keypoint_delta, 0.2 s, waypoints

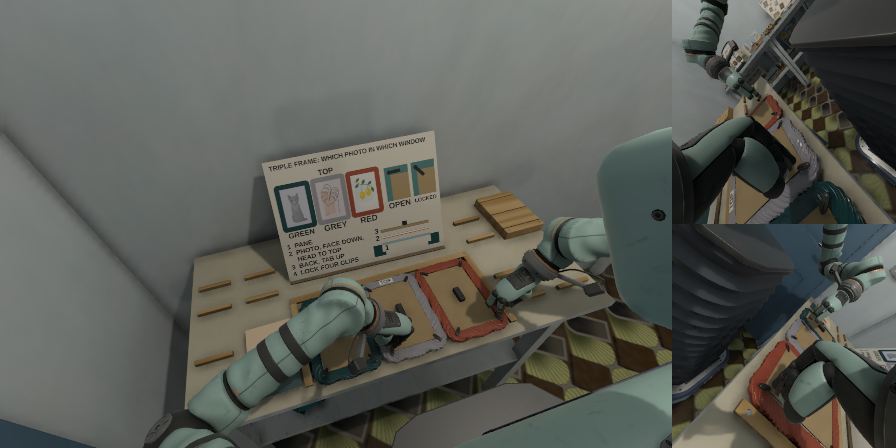R 306 619 331, 0 100 0, -96 0 -27, 0, tips 18 37 68, 14 40 105, 5 36 63. L 74 618 265, 0 100 0, -96 0 -27, 0, tips 18 -38 67, 15 -40 104, 5 -37 63. Base. Camera 659, -5 71 70, 100 7 0

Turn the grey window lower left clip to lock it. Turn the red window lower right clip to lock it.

R501483503t500501500i500500500m500500500 L497484502t501500500i500499500m501500500 B500500500
